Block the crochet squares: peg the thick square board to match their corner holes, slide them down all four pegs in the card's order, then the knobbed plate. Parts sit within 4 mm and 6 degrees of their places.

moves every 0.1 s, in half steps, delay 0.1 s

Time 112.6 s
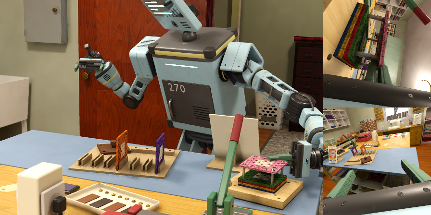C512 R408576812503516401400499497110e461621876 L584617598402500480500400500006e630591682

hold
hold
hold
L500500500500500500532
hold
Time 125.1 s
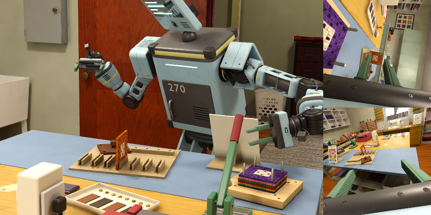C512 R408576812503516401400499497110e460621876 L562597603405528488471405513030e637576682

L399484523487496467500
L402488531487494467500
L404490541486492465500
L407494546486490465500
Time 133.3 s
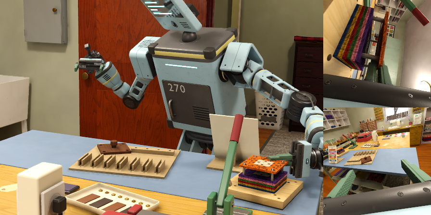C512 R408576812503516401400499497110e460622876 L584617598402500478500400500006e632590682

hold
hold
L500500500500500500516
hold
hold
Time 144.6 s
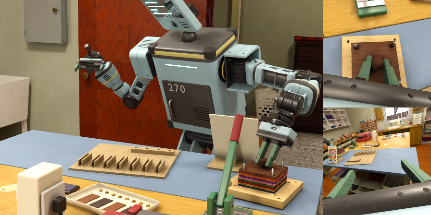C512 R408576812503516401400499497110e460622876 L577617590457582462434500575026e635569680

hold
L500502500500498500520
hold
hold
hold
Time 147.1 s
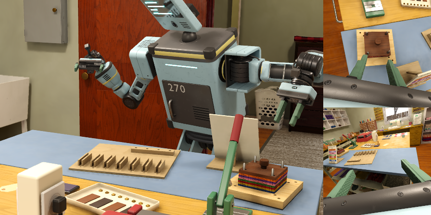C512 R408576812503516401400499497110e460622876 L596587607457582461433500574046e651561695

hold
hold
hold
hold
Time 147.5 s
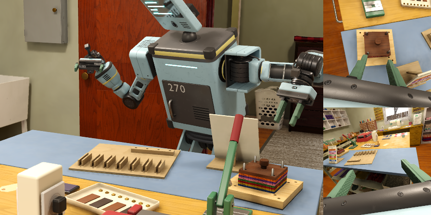C512 R408576812503516401400499497110e460622876 L596587607457582461433500574046e651561695

done
